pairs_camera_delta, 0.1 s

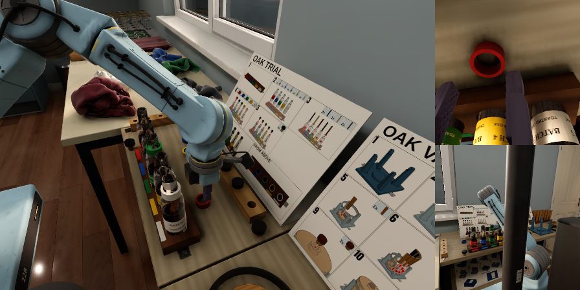R -25 112 553, -2 81 59, 42 54 -73, 47. Base. Camera 477, 1 -80 -60

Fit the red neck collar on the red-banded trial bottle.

position x=-1 y=+13 z=+9 rotation rx=+0.1 ry=+0.1 rz=-0.2 | base forward=+0 left=+0 turn_left=+0.0
